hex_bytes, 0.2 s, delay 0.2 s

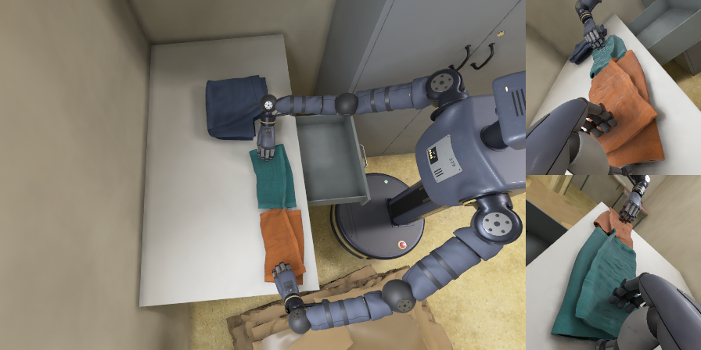R 3 1204 533, -5 99 -16, -3 -17 -99, 53, tips 14 12 125, 21 79 126, 4 79 126, -13 80 122, -28 82 109. L 68 1204 6, -8 99 15, 24 16 -96, 59, tips 15 -9 124, 21 -83 126, 4 -82 126, -13 -81 121, -28 -84 110. Base. Camera 2025, -2 94 33, 100 2 0

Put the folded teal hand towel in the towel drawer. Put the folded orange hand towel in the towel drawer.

8028278008008008009808028188038007D38008007DF7FE8007DD8007FF7E48008067CD8018008008009C87FD80D7FE80082380080082E80080082280080082B802800800800
